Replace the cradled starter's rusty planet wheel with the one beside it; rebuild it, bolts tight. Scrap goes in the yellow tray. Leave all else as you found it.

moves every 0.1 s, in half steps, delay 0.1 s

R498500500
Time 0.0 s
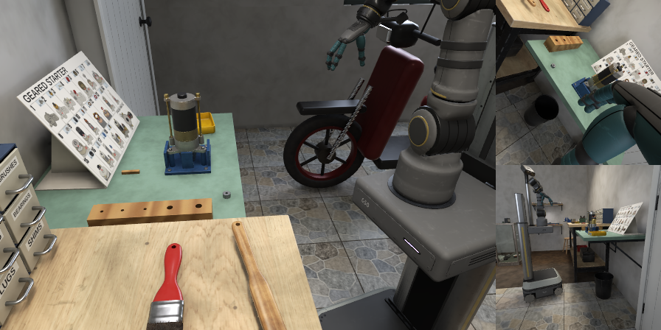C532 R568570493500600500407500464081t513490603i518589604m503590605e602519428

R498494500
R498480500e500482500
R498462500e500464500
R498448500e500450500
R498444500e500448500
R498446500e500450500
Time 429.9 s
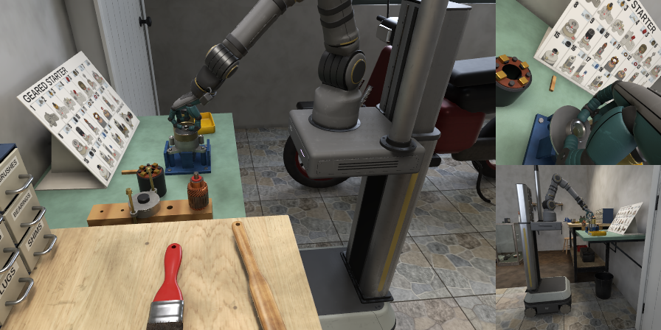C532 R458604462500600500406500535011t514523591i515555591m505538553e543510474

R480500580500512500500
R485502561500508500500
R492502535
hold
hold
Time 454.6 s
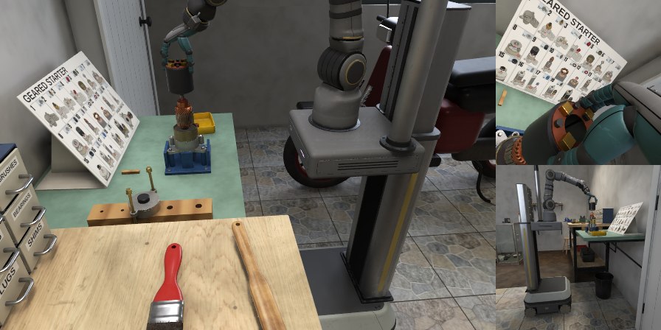C532 R455567477500600499409500541061t513504605i520579607m505577606e555505487

Rt499531495
R502498502
R502514502500500502500
R502534500498500504500
R502544500496500503500
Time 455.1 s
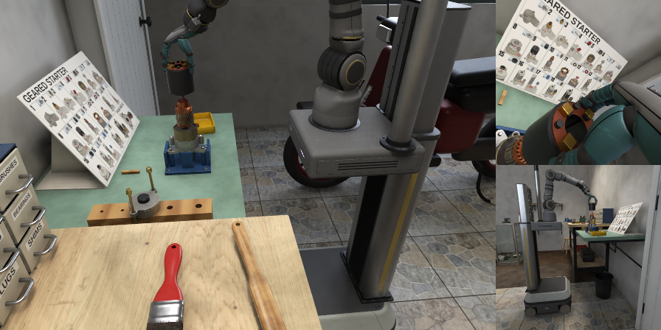C532 R455569477500600499409500541061t511504605i520578607m505577606e555505487

R502544500496500503500
R502536500496500502500t502531496m500480496
R502530500
R502524502
R500518502
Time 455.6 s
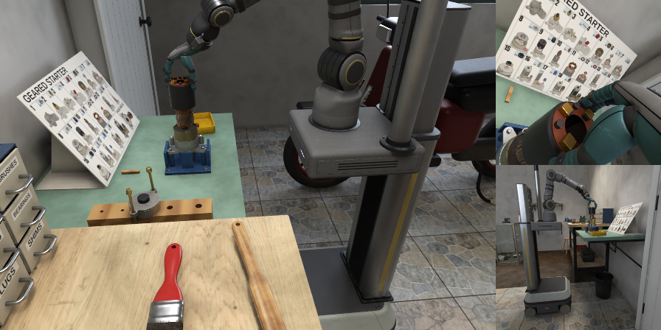C532 R455579477498600497409500541061t512504605i520578607m505577606e554506486

R500514502
R500514500
R500518502
R500524502
R500526502
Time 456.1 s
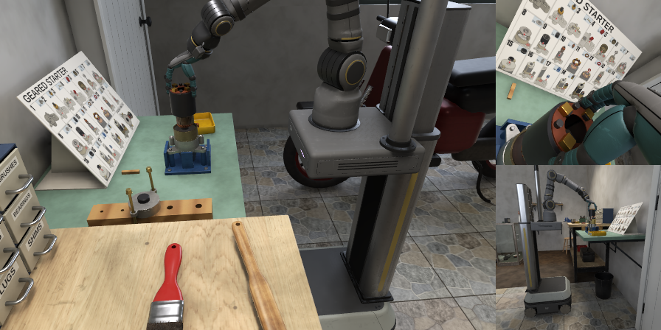C532 R455584477498600497409500541061t512504605i520578607m505577606e552506485

R502524500
R502514502
hold
hold
hold
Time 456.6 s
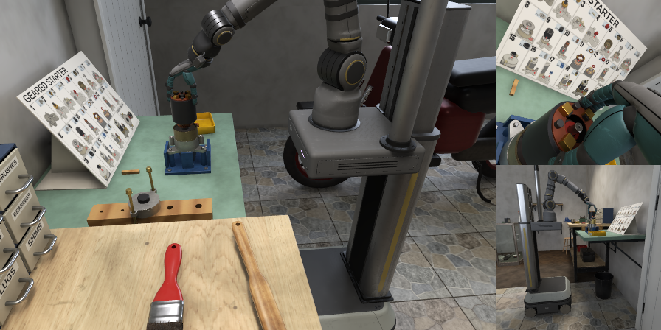C532 R455589477498600497409500541061t512504605i520578607m505577606e550506484

R498502500504500502500
R496510500506500503500
R496516498508500503500
R496516500507500505500
R498512500t503532495
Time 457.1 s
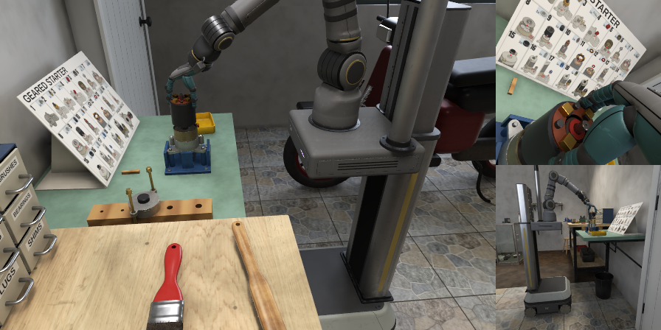C532 R455591477497600500409497541061t512504605i520578607m505577606e549507483

R498510502504500502500
R498506502
R498506502
R500504502
R500504502
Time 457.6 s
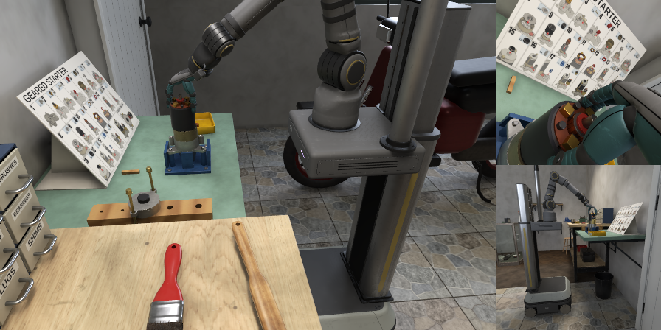C532 R454594477495600502409495541061t513504605i520578607m505577606e547507482

R500504502
hold
Rt500532496i499491501
hold
hold
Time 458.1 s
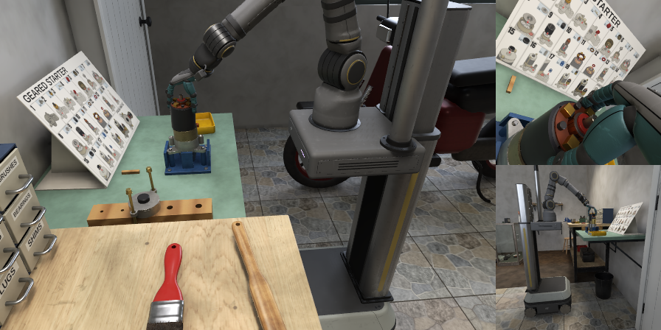C532 R455594477495600503409494541061t513504605i519578607m505576605e547507482

R498500502
R498496502
R498494502498500498500
R500492502496500498500
R502492502497500496500
R502492502497500496500
